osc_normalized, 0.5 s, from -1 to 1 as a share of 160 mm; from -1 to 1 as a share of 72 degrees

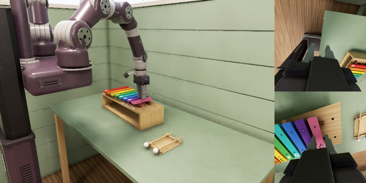R 495 -61 920, 2 -5 -100, -15 -99 4, 32. L 141 446 1015, 0 0 -100, 100 -6 0, 37. Base. Camera -253 -908 1298, 61 73 -30, 77 -64 0

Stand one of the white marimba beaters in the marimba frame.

[-0.214, -0.296, -0.034, 0.081, -0.073, -0.481, 0.52, 0.000, 0.000, 0.000, 0.000, 0.000, 0.000, 0.20, 0.000, 0.000, 0.000]
